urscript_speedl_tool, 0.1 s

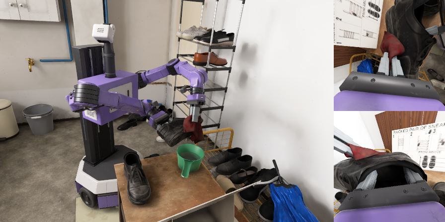R 62 511 849, 75 26 -61, -64 5 -77, 74. L 162 459 880, -6 88 -47, -41 41 82, 10. Base. Camera 1277, 3 43 90, 100 -6 0

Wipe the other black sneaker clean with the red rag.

speedl(in_tool([0.000, 0.000, 0.000, 0.00, 0.00, 0.00]), a=5) # right
rq_move(0) # right
speedl(in_tool([-0.210, 0.109, -0.081, 0.00, 0.00, 0.00]), a=5) # left
rq_move(238) # left
set_base([0.000, 0.000, 0.00])
